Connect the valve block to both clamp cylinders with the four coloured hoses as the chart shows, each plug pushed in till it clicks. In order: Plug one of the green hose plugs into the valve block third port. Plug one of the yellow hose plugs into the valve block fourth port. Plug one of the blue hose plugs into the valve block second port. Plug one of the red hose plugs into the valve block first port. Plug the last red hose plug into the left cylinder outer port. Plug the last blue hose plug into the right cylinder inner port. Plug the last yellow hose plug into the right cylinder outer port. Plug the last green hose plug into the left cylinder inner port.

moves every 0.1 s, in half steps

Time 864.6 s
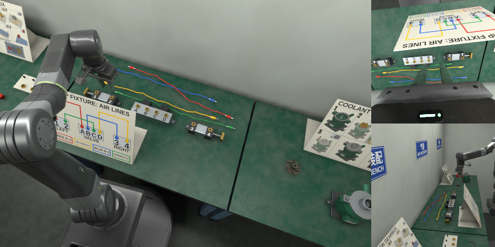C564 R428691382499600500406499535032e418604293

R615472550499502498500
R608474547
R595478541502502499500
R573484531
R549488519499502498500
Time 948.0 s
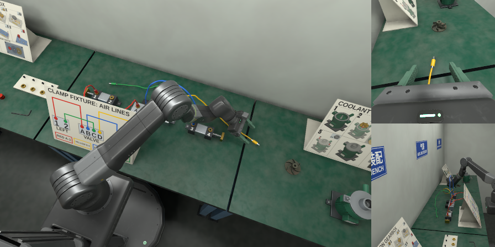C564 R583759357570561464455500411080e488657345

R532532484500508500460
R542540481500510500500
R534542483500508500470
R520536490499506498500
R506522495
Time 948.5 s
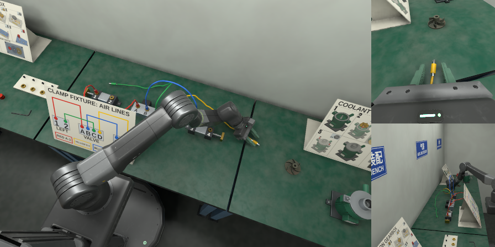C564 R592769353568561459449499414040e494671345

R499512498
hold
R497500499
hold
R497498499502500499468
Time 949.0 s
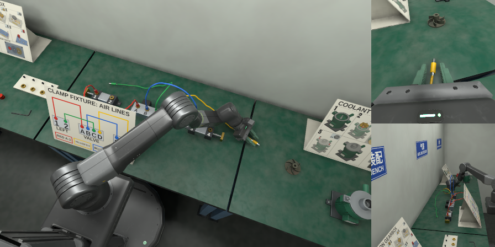C564 R592771353568561459448500414033e494673345

hold
hold
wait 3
R499488498
R499472498501500502500
R497446499502500504500
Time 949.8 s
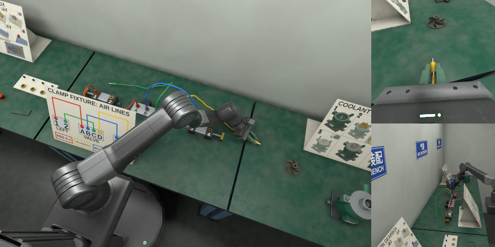C564 R592768353568562459448500414012e494671345

R493424499503500505500
R489402501505500511500
R483386502508500516500
R475378504513500520500
R464380505515500526500
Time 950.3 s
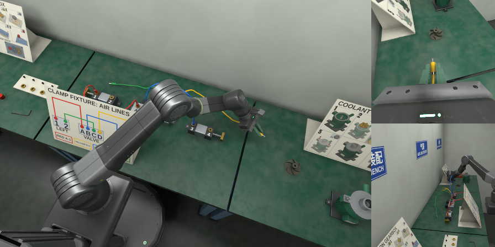C564 R589742354560572464449500414012e486649341

R451386509517500534500
R438394511521502541500
R422408515527502549500
R408424518533500555500
R396450521535498561500
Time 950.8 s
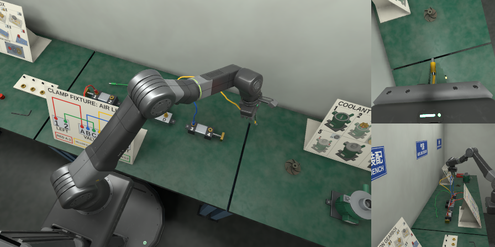C564 R574717357531593481449500414012e475629333

R388478523537500564500
R390514522536500567500
R396542521535498565500
R410570517534500557500
R426590513529500548500
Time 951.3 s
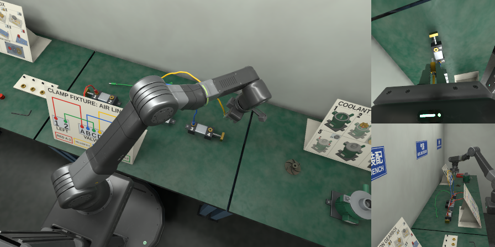C564 R543721364471594517450500413012e479630328

R446604509523500540500
R464608505516500532500
R476596501512500523500
R486574498509502513500
R492546497
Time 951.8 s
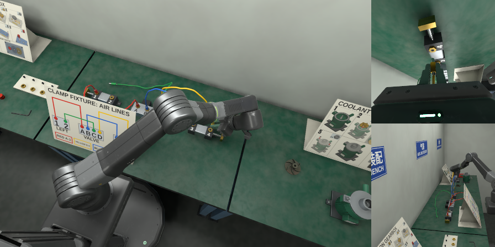C564 R535747366447579531450500413012e491646329

R496522497501500502500
R497508499
hold
R497498499
hold
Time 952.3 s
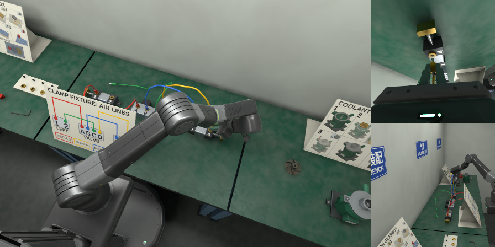C564 R534751366446579531450500413012e492648329

hold
hold
hold
hold
hold
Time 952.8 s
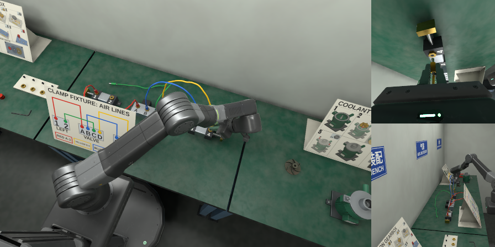C564 R534751366446579531450500413012e492648329

hold
R496504500
R495512503
R496514502499500498500
R497512499
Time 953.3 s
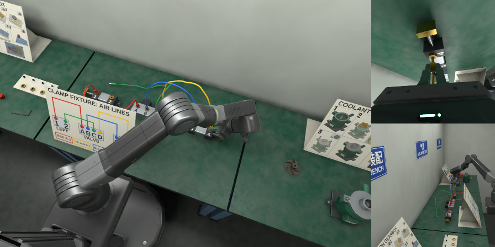C564 R534752366446579531450500413012e493649330

R496510497
R497510499
R499508498
hold
hold
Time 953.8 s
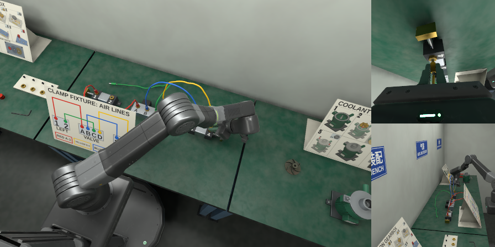C564 R534755366446579531450500413012e493651330

R497512499
R497520499
R497522499
R497524499
R497524499499502498500
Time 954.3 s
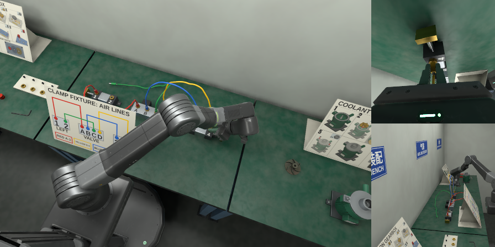C564 R534757366446578531450500413012e494653330

R497516499
R496510500
R496502500
R496498500
R496496500
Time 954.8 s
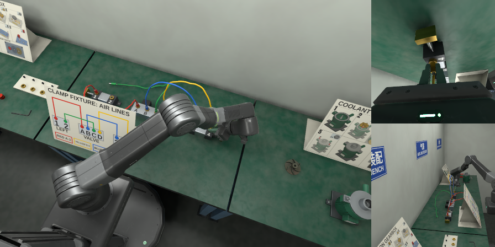C564 R534757366447578531449500414012e494652330

hold
R497494499
hold
hold
hold
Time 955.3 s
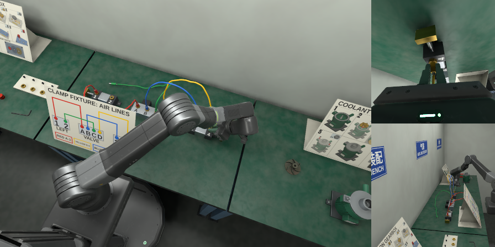C564 R534757366447579531449500414012e493651330

hold
hold
hold
R497496499500500500520
hold
hold
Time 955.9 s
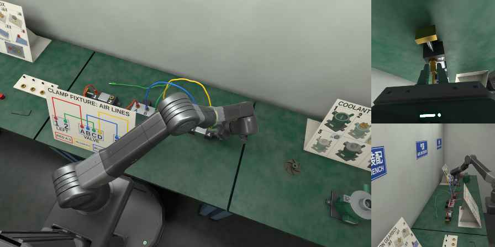C564 R534757366447579531449500414029e493651330

R497496499
hold
R501494497
R506486495
R511472490
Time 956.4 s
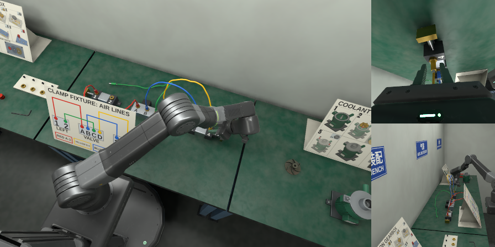C564 R535755366447579531449500414032e493651330

R514456484
R514432479498502501500
R509410478495506503500
R495392478490510503500
R480380479486514503520
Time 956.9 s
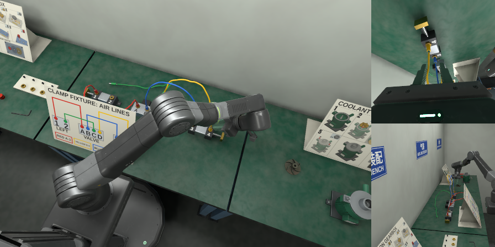C564 R537732360448580530444494417032e489640325

R469374482483518502500
R458372488480520501500
R450376494476524501500
R440380501472528498500
R430386509470530495500
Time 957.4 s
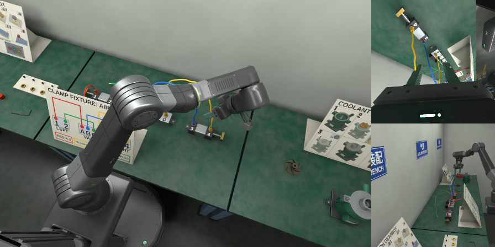C564 R524698359455586523426478436052e469617320

R422390515470534490500
R415400523470540489500
R407410529469544487500
R400420537470546486500
R395432545473550487500
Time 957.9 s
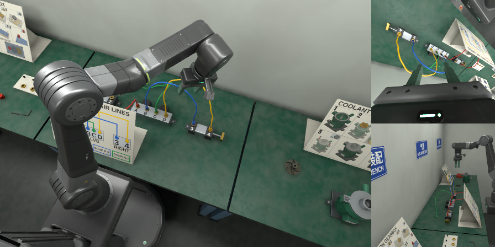C564 R499673367473596511405476478052e439600315

R390446549477554489500
R387458555479554490500
R385472561483556493500
R385486565486558498500
R386498567489558505500
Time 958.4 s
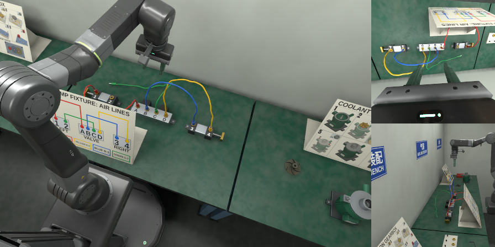C564 R471665382484599505405483528052e419595311

R390512570492556511500
R399522567492552515500
R414526560493546517500
R436524546495534516500
R457518531497522513500
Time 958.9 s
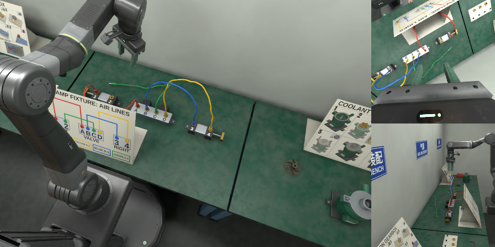C564 R445671400474596506431477568052e416596316

R479510515500512509500
R493504504
hold
R499500498500500500500
hold
hold
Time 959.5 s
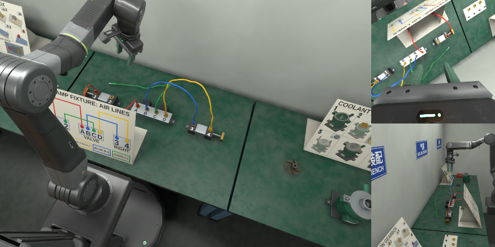C564 R443672402472596507434475571052e416596318

hold
R501498497
hold
R501500497
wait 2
R497498499500502500500
